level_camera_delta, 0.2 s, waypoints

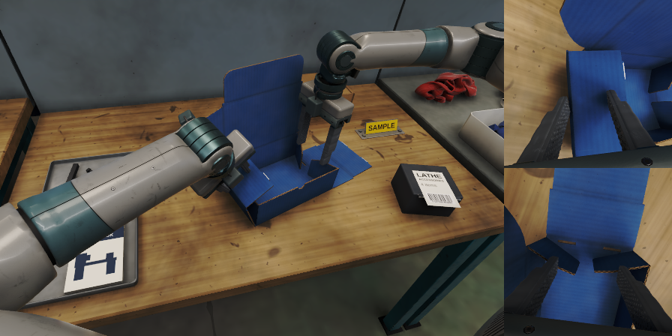R 187 523 633, -1 100 0, 54 1 -84, 82. L -12 510 505, 17 80 57, 70 -51 50, 52. Base. Camera 612, 4 69 73, 100 -5 0

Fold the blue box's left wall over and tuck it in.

R511510506500501498501 L500501500500500500499 B500500500
